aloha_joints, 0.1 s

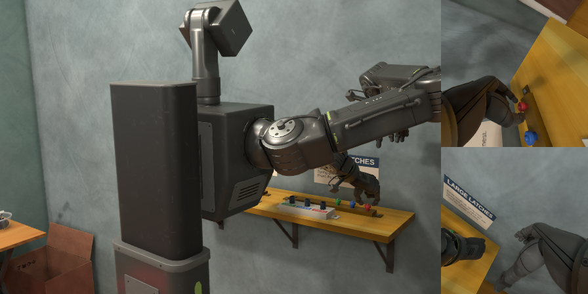R joints 124 55 -111 112 -101 69 -120, 535 -216 238, 0 0 -100, 100 0 0, 81, tips 13 -10 103, 18 89 104, 3 90 105, -11 90 102, -24 88 86. L joints 88 -1 -108 77 43 -47 28, 578 -146 37, 50 22 -84, -40 91 0, 12, tips 12 -22 105, 13 -56 106, 5 -37 62, -9 -33 56, -18 -33 50. Torso joints 629. Camera -734 -759 504, 72 66 -20, 67 -74 -3
[1.533, -0.024, -1.892, 1.349, 0.744, -0.821, 0.493, 0.15, 0.012, -0.022, 0.105, 0.013, -0.056, 0.106, 0.005, -0.037, 0.062, -0.009, -0.033, 0.056, -0.018, -0.033, 0.050, 2.159, 0.961, -1.934, 1.962, -1.768, 1.206, -2.099, 1.00, 0.013, -0.010, 0.103, 0.018, 0.089, 0.104, 0.003, 0.090, 0.105, -0.011, 0.090, 0.102, -0.024, 0.088, 0.086, 0.629]

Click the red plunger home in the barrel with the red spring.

[1.501, -0.025, -1.882, 1.334, 0.715, -0.820, 0.488, 0.08, 0.012, -0.026, 0.105, 0.013, -0.049, 0.106, 0.005, -0.037, 0.062, -0.009, -0.033, 0.056, -0.018, -0.032, 0.049, 2.157, 0.963, -1.936, 1.964, -1.771, 1.204, -2.097, 1.00, 0.013, -0.010, 0.103, 0.018, 0.089, 0.104, 0.003, 0.090, 0.105, -0.011, 0.090, 0.102, -0.024, 0.088, 0.086, 0.630]
